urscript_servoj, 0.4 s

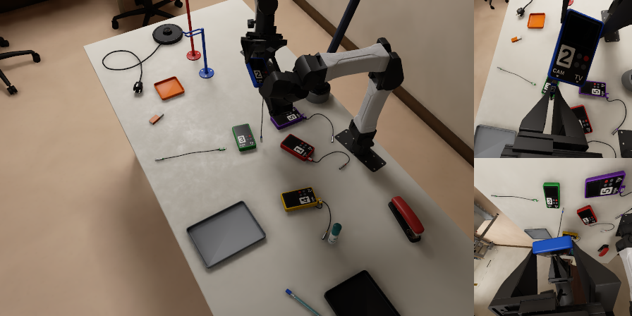R joints 55 -2 74 73 94 -26, 276 -47 281, 39 43 -82, -92 25 -30, 65. L joints 21 -3 92 68 56 104, 327 59 259, 10 -63 -77, -96 15 -25, 10. Camera 931 793 1178, -33 -49 -80, -82 58 -1
servoj([0.9559, -0.0394, 1.2928, 1.2756, 1.6376, -0.4554]) # right
rq_move(36) # right
servoj([0.3662, -0.0460, 1.6012, 1.1885, 0.9858, 1.8130]) # left
rq_move(221) # left

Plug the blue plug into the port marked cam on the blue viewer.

servoj([0.9545, -0.0397, 1.2966, 1.2717, 1.6380, -0.4554]) # right
rq_move(70) # right
servoj([0.3674, -0.0539, 1.6196, 1.1679, 0.9835, 1.8201]) # left
rq_move(255) # left
